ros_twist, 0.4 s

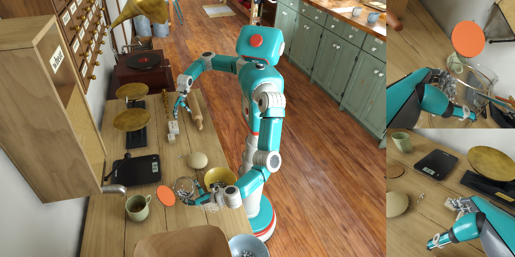R 363 -87 150, -32 54 -78, 92 -1 -39, 63, tips 10 -8 81, 14 69 82, 3 70 83, -8 70 80, -19 69 68. L 403 329 116, 55 -84 2, -75 -48 46, 63, tips 13 9 81, 13 -73 80, 1 -71 83, -9 -70 81, -19 -62 71. Camera 446 901 890, -10 -76 -64, -98 17 -5

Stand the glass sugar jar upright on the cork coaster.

right_twist: {linear: {x: 0.000, y: 0.000, z: 0.000}, angular: {x: 0.00, y: 0.00, z: 0.00}}
right_gripper: {position: 0.063}
right_thumb: {thumb_x: 0.000, thumb_y: 0.000, thumb_z: 0.000}
right_index: {index_x: 0.000, index_y: 0.000, index_z: 0.000}
right_middle: {middle_x: 0.000, middle_y: 0.000, middle_z: 0.000}
right_ring: {ring_x: 0.000, ring_y: 0.000, ring_z: 0.000}
right_little: {little_x: 0.000, little_y: 0.000, little_z: 0.000}
left_twist: {linear: {x: 0.039, y: -0.071, z: -0.013}, angular: {x: 0.32, y: -0.21, z: -0.39}}
left_gripper: {position: 0.056}
left_thumb: {thumb_x: 0.000, thumb_y: 0.000, thumb_z: 0.000}
left_index: {index_x: 0.000, index_y: 0.000, index_z: 0.000}
left_middle: {middle_x: 0.000, middle_y: 0.000, middle_z: 0.000}
left_ring: {ring_x: 0.000, ring_y: 0.000, ring_z: 0.000}
left_little: {little_x: 0.000, little_y: 0.000, little_z: 0.000}
